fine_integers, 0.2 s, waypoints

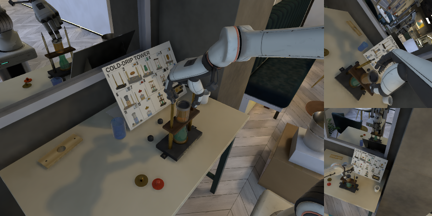R 544 -125 231, 5 -22 -97, 98 18 1, 59, tips 22 26 176, 34 106 178, 9 107 178, -15 59 87, -31 58 78. Base. Camera 221 393 689, 49 -60 -64, -76 -65 2
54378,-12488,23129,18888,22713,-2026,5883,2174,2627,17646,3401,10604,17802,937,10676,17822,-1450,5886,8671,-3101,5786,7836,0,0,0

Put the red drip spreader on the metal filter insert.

52501,-12422,26067,18833,22785,-2037,3578,2174,3827,17646,3401,9404,17802,937,9376,17822,-1464,5661,9413,-2953,5559,8486,-1,-43,1
